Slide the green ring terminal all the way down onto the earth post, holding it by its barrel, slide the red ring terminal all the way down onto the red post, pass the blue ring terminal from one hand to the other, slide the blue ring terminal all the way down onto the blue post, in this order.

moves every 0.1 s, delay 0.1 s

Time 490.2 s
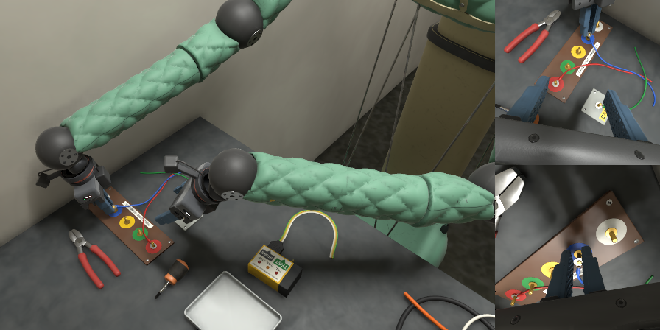C547 R417698396521598504467503594013e498619480 L459670377435572524536502593070e620647369

R502504500499500505500
R502506500
R501499501500500500500
R502498500500500498500
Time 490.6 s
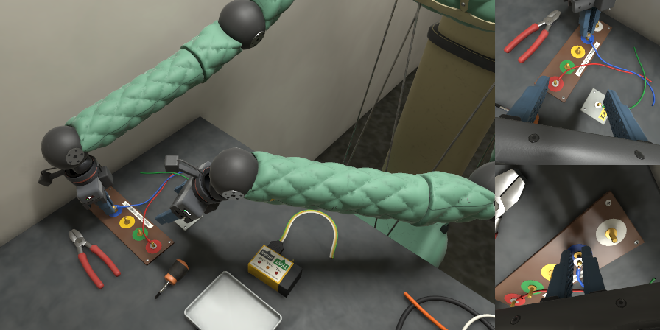C547 R417698396516599503467502594013e499622481 L459670378435572524536502593070e620647369

hold
R502496500500500500500 L502497501
hold
hold
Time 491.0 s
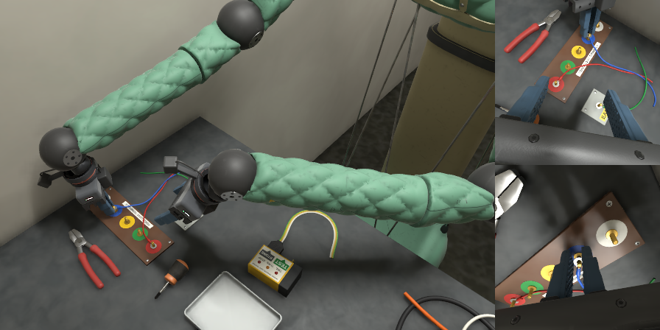C547 R417699396518598504467502594013e499621481 L459670377435572524536501593070e620647369

hold
R502499501
R501500501
R501502501499500501500
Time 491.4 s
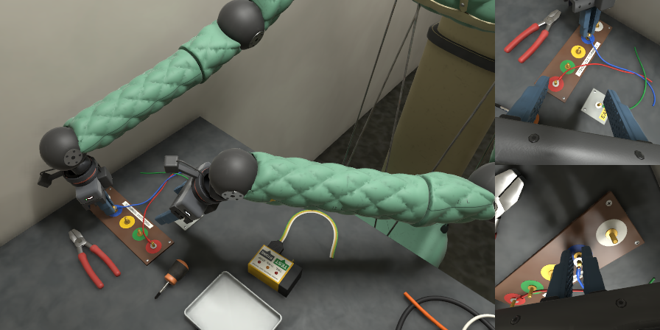C547 R417699396517598504467502594013e499621481 L459670377435572524536502593070e620647369

R502502501499500502500
hold
R501498500500500501500
hold
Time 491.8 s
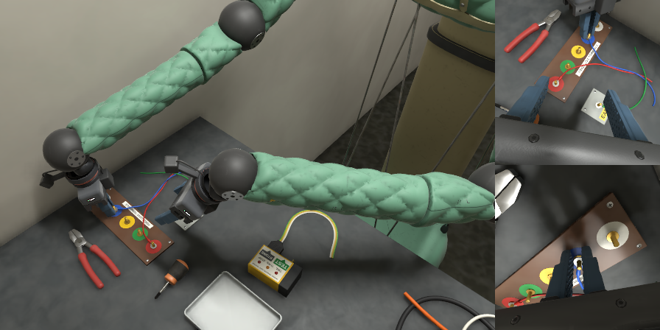C547 R417700396516599503467502594013e500622482 L459670377435572524536502593070e620647369

hold
R501497501500500500510
hold
hold
hold
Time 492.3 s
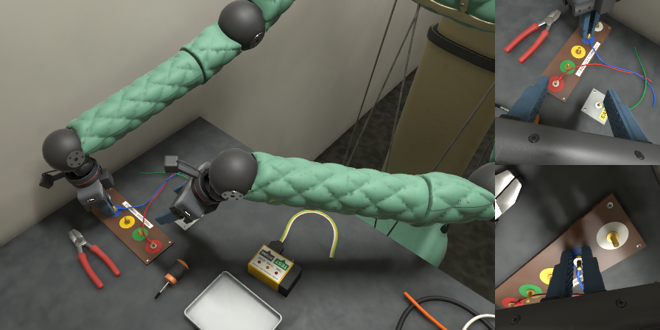C547 R417700396516599504467502594019e499622482 L459670377435572524536502593070e620647369

R502498501
hold
hold
R502496501
R502492500
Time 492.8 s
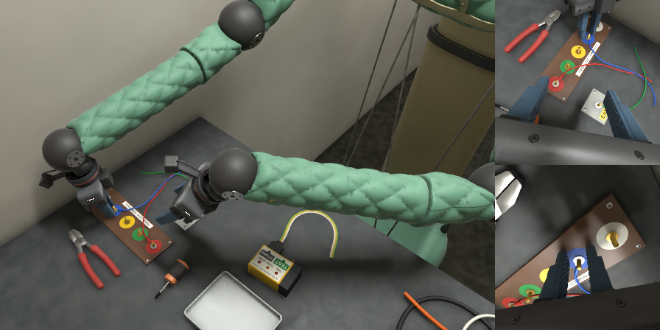C547 R417700396516599504467502594023e499622482 L459670377435572524536502593070e620647369

R501487499499500501500
R501482497
R501476492499500502500
R500470487498500503540
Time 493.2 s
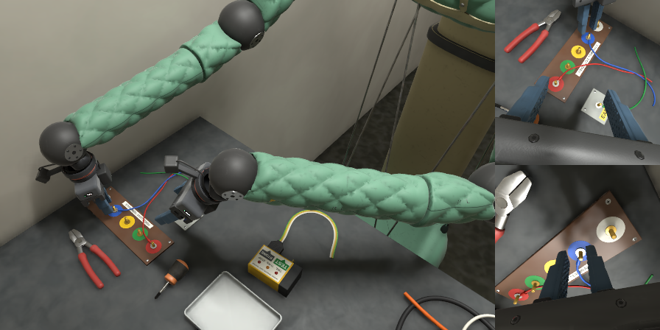C547 R417694395514599503467502594023e499623483 L459670377435572524536502593070e620647369

R500467483496500504540
R500467480496500505540
R500471481497500505540
R500475484497500504520
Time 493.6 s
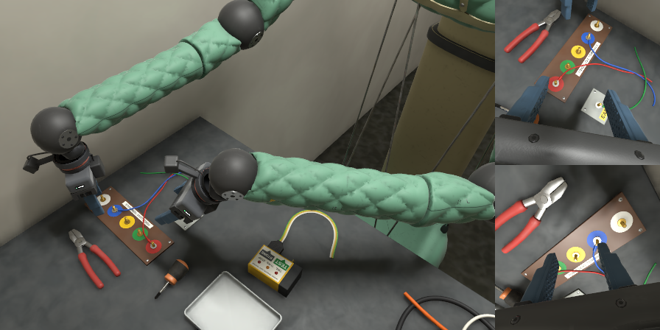C547 R416681387508600498467505594061e499622483 L459670377435572524536502593070e620647369

R500484490498500502500
R500490493498500501500
R501495497
R502497500
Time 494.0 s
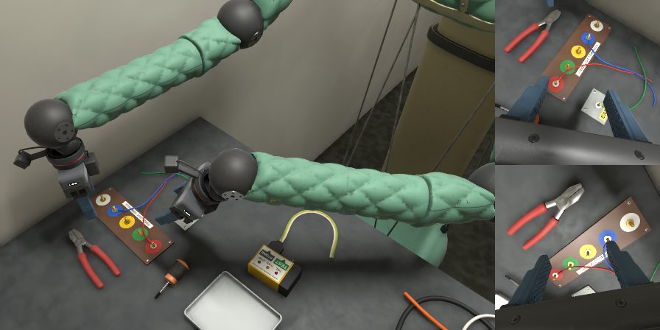C547 R415675383505600495467507594070e498621481 L459670377435572524536501593070e620647369

hold
hold
hold
hold
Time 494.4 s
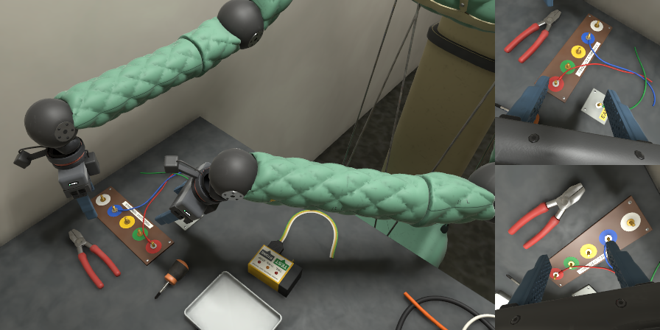C547 R416675383505600495466507594070e499621481 L459670377435572524536502593070e620647369

hold
hold
hold
hold
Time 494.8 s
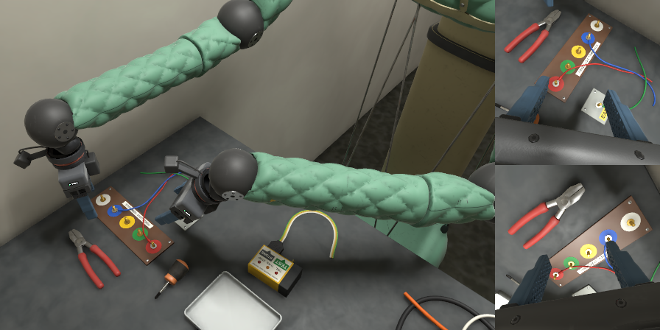C547 R416675383505600495466507594070e499621481 L459670377435572524536502593070e621647369

done
